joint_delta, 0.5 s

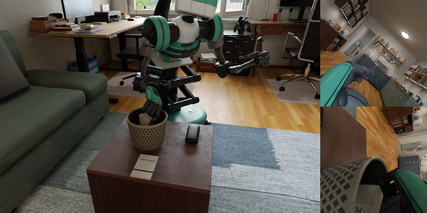R joints 22 13 25 128 0 -78 -28, 522 -471 598, 1 -58 -82, 100 -1 2, 45, tips 16 5 124, 15 85 125, 7 45 65, -10 42 58, -21 41 53. L joints 41 17 -4 112 98 -48 20, 601 54 811, -9 -99 5, -96 8 -28, 96, tips 15 12 123, 21 -106 124, 4 -106 125, -13 -107 122, -28 -104 102. Torso joints 11. Camera 1265 -852 1071, -77 46 -45, 52 85 -1

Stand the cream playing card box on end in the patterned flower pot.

R500500500500500500500503t500498500i500502500m500500500r500500500l501500500
